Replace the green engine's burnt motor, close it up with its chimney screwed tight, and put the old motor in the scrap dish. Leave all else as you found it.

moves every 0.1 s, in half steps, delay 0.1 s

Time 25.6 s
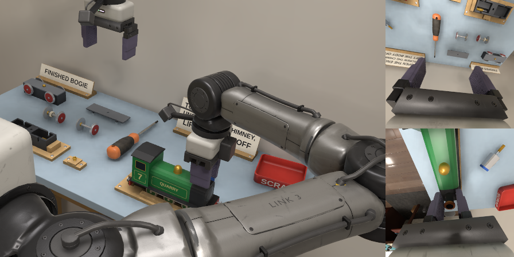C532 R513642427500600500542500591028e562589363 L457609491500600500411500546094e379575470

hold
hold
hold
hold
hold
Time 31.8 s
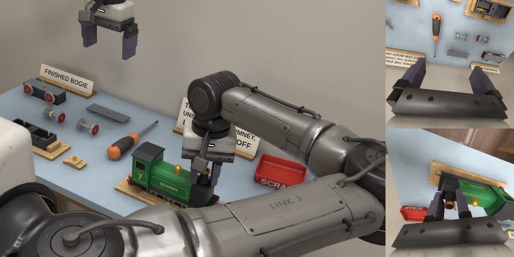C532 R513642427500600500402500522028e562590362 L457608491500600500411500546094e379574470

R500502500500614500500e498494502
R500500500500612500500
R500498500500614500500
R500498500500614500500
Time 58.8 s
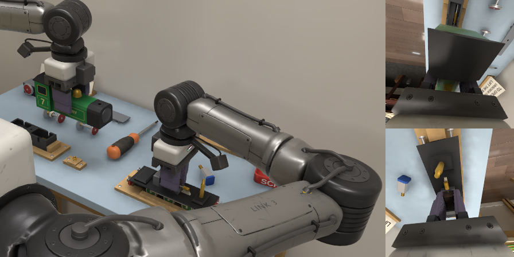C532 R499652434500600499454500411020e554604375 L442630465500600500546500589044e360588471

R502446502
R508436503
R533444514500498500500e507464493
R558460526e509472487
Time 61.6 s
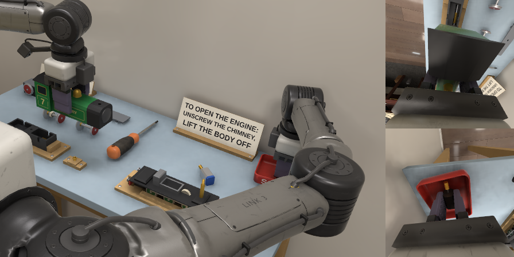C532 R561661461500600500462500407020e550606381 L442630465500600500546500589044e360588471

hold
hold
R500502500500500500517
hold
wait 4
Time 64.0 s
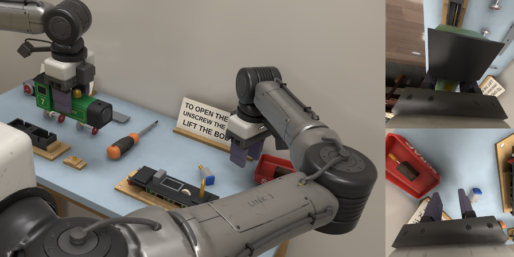C532 R531651457500600500421500438036e552603379 L442630465500600500546500589044e360589471

R425504490500536500500
R446502494500526502500
R470500497500514502500
R488500499500506500500
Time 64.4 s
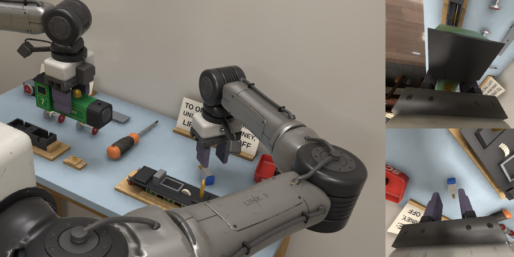C532 R517652455500600500409500458036e550604381 L442630465500600500546500589044e360589471

hold
hold
hold
R504516500
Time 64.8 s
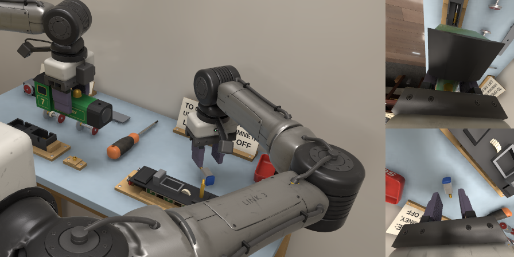C532 R516652455500600500408500460036e550604381 L442630465500600500546500589044e360589471

R506530501
R504538500
R502536500
R500530500
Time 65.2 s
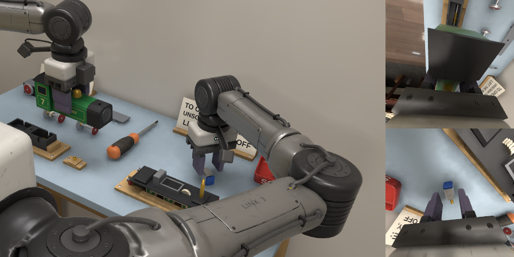C532 R517659455500600500408500460036e550608381 L442630465500600500546500589044e360589471

R500524500
R500514500
hold
hold
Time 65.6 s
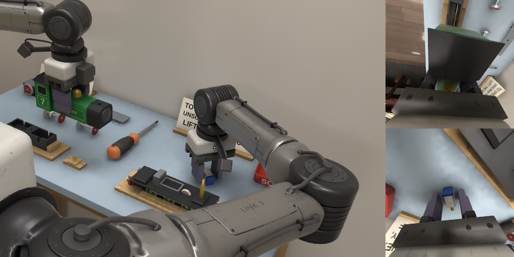C532 R517662455500600500408500460036e550610381 L442630465500600500546500589044e360589471

R502500500500500500464
hold
hold
hold
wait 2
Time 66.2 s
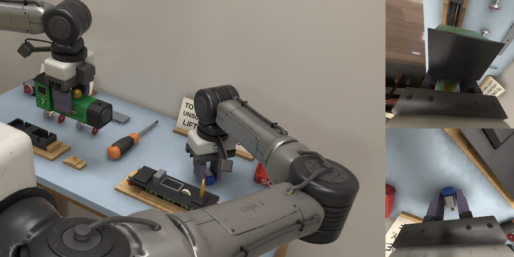C532 R517662455500600500408500460020e550610381 L442630465500600500546500589044e360589471

hold
hold
R498498502
R498488502
R500476500500504500500
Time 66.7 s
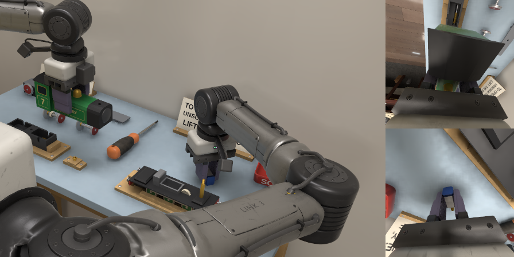C532 R517662455500600500408500460019e550610381 L442630465500600500546500589044e360589471

R500466498500530500500
R498462498500558500500
R493458493500576500500e504482498
R489456487500586502500e506478497
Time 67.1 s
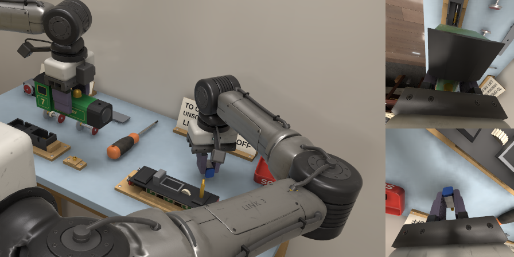C532 R516655455500600500401500488019e551607381 L442630465500600500546500589044e360589471

R484458480500590502500e509484491
R480464476500590500500e507484495
R475470473498588500500
R473472469500590502500
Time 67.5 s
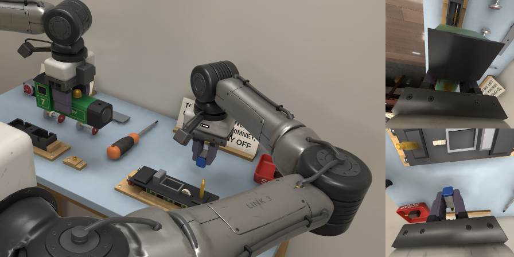C532 R513646450500600500415500552019e552603379 L442630465500600500546500589044e360589471

R471478467500590500500
R470484465498590500500
R467488466500590500500
R469490467500590500500e507496491
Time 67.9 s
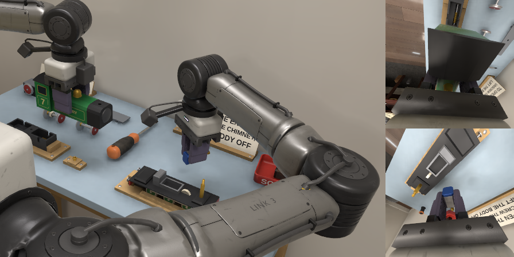C532 R506642443500600500466500594019e554603377 L442630465500600500546500589044e360589471

R470494465500592502500
R470502465500588502500
R479520474500570500500
R489534487498550500500
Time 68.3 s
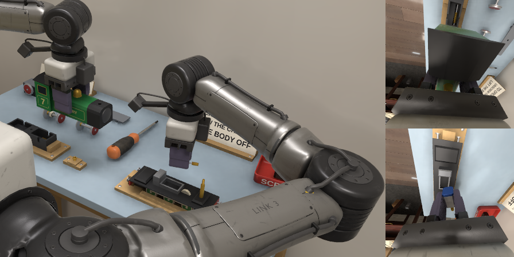C532 R500642436500600501530499595019e554605375 L442630465500600500546500589044e360589471

R496536496498526500500
R498528500500508500500
R500516500
hold
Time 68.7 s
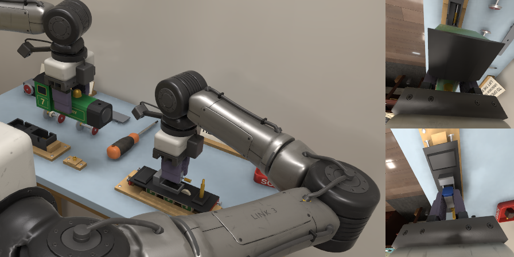C532 R499648435500600500546500589019e554608375 L442630465500600500546500589044e360589471

hold
hold
hold
R500504502
R500508502
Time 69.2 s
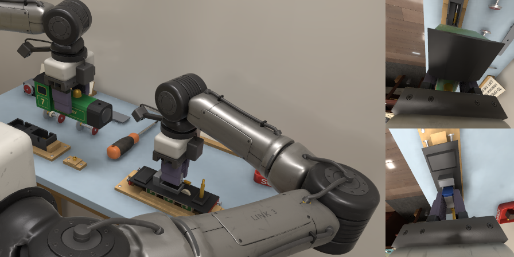C532 R499649435500600500545500589019e554609375 L442630465500600500546500589044e360589471

R500510500
R500508500
R500508500
R500510500
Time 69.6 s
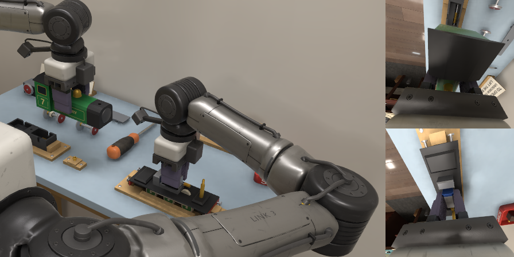C532 R499651435500600500545500589019e554610375 L442630465500600500546500589044e360589471

R500510500
R500510500
R500508500
R500508500
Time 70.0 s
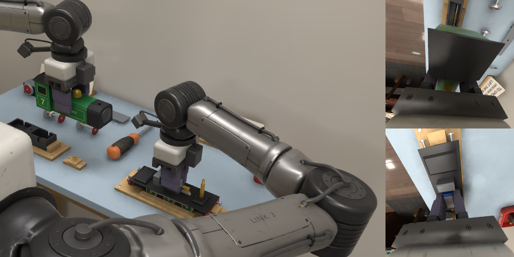C532 R499653435500600500545500589019e554611375 L442630465500600500546500589044e360588471

R500500500
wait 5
R500500500500500500515
hold
hold
hold
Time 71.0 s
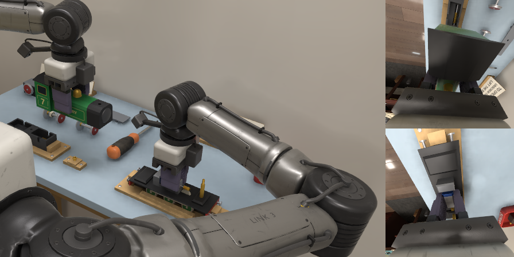C532 R499653435500600500545500589025e554611375 L442630465500600500546500589044e360589471

hold
hold
R500498500
R500482500
R500462500500498500500
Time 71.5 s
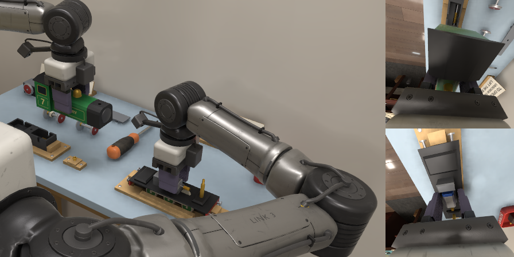C532 R499652435500600500545500589034e554610375 L442630465500600500546500589044e360589471

R510448501500478500500
R522446498500454500500
R549458495500432500500 L515500494
R573476492500420500500 L532498483
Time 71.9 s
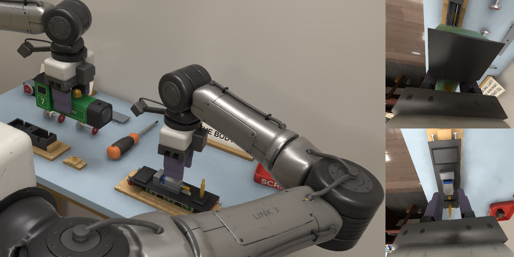C532 R502641434500600500523500597034e557604372 L442630465500600500546500589044e362589471

R588494489500414500500 L560498468
R588508489500412500500e528494447 L581498458
R587518491500412500500e523496450 L592498451
R587522491500412500500e521500450 L596498450
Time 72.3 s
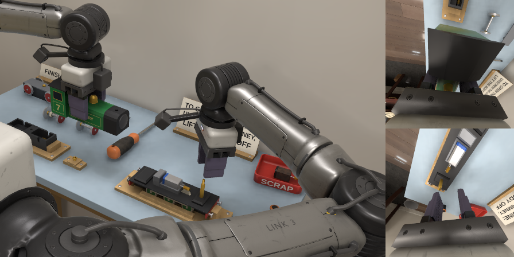C532 R521641432500600500460500592034e563603361 L456630457499600500546500589044e379588472

R587526491500412500500 L598498448
R586528489500412498500 L596500448
R583530491500412498500 L598500448e601494473
R577532492500416500500 L596504450e600496466
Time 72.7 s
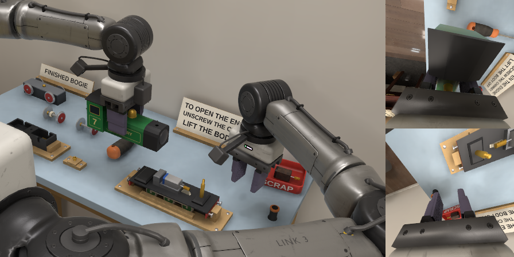C532 R540647430500600500412500548034e566604352 L477630446499600500546500589044e402587467

R559530494500432500500 L589510455e592504464
R537526496500454500500 L579520460e578508464
R516516498500474500500 L549532473
R504506500 L521544488
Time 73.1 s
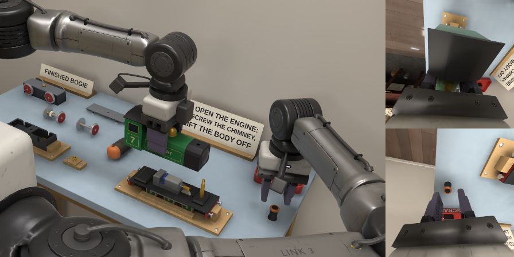C532 R551653429499600499400499506034e566606349 L495633436499600500546500589044e418589460

L504552498
L500554502
L500546500
L500534500
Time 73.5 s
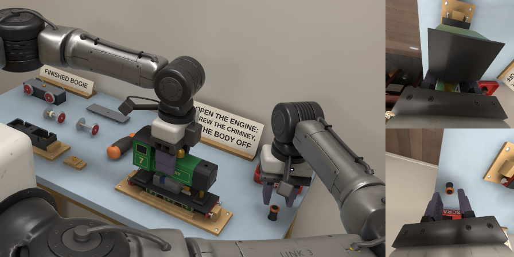C532 R551653429499600499400499504034e566606349 L497644435499600500546500589044e419596460

R500500500 L498518500
L498506502
L500500502
hold
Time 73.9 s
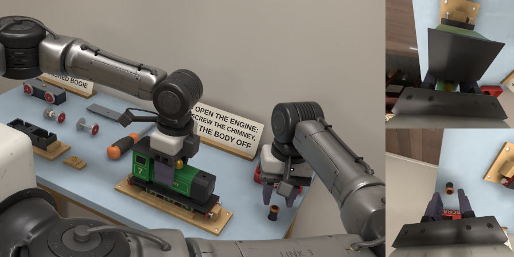C532 R551653429499600499400499504034e566606349 L497648436500600500546500589044e419597460

hold
L500502500
L500506500
L500508500
L500508500
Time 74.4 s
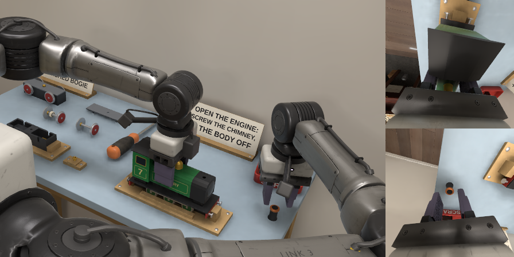C532 R551653429499600499400499504034e566606349 L497649436500600501546500589044e419598460

L500508500
L500508500
L500508500
L500510500
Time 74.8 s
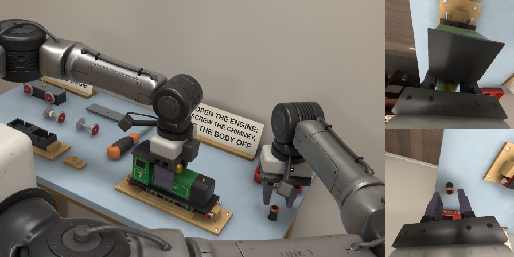C532 R551653429499600499400499504034e566606349 L497651436500600501546500589044e419599460

L500510500
L500508500
L500500500
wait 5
R500512500 L500500500500498500514
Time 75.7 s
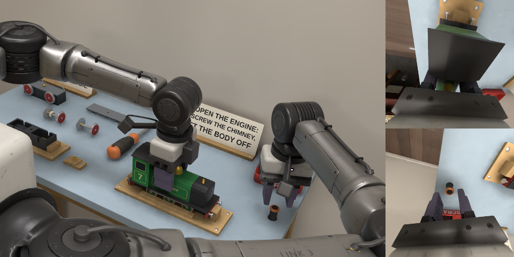C532 R551653429499600499400499504034e566606349 L497652435500600500546500589044e419599460

R500526500
R500538500 L500500500500500500500
R500542500
R500534500
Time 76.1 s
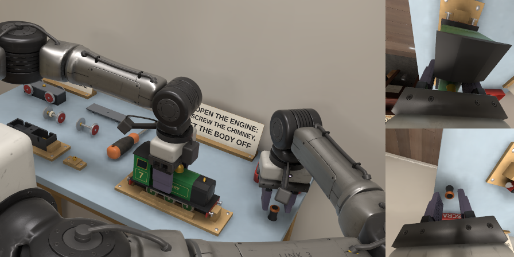C532 R551659429499600499400499504034e566609349 L497652435500600500545500589057e419600460

R500524500
hold
R500504500
hold
